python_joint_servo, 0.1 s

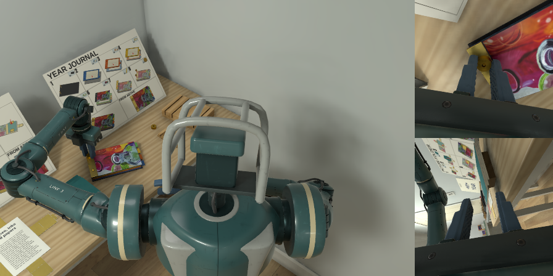R joints 49 23 -77 121 -123 24 85, 294 166 64, 0 99 -17, 6 -17 -98, 34. L joints 99 69 -97 89 -87 91 -1, 468 425 41, 0 0 -100, -36 -93 0, 19. Torso joints 249. Base. Camera -556 30 1071, 73 -1 -68, -1 -100 0
right.servo_j([0.862, 0.402, -1.342, 2.118, -2.139, 0.420, 1.475])
right.gripper.move(0.034)
left.servo_j([1.726, 1.199, -1.697, 1.553, -1.511, 1.588, -0.022])
left.gripper.move(0.019)
torso.move(0.249)
base.move(0.000, 0.000, 0.000)

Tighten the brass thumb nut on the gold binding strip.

left.servo_j([1.720, 1.203, -1.695, 1.557, -1.514, 1.585, -0.090])
left.gripper.move(0.000)
